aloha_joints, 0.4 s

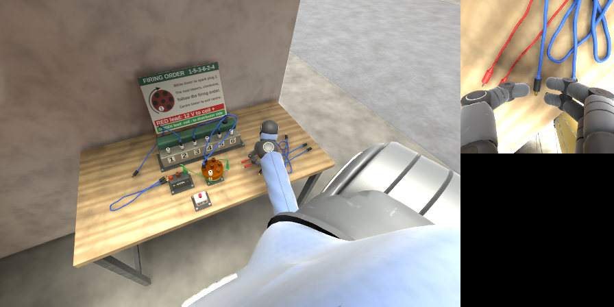R joints -2 9 28 110 21 -115 112, 507 -577 38, -1 1 -100, -93 -36 1, 25, tips 0 -25 159, 15 23 160, -15 23 160. Torso joints 938. Base. Head -38 50. Camera 114 -55 899, 51 -40 -77, -62 -78 0
[-0.037, 0.154, 0.490, 1.926, 0.365, -2.002, 1.950, 0.17, 0.000, -0.025, 0.159, 0.015, 0.023, 0.160, -0.015, 0.023, 0.160, 0.938, 0.000, 0.000, 0.000, -0.669, 0.869]

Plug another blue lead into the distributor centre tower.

[-0.044, 0.140, 0.491, 1.895, 0.387, -1.948, 1.971, 0.17, 0.000, -0.025, 0.159, 0.015, 0.024, 0.160, -0.015, 0.023, 0.160, 0.938, 0.000, 0.000, 0.000, -0.669, 0.869]
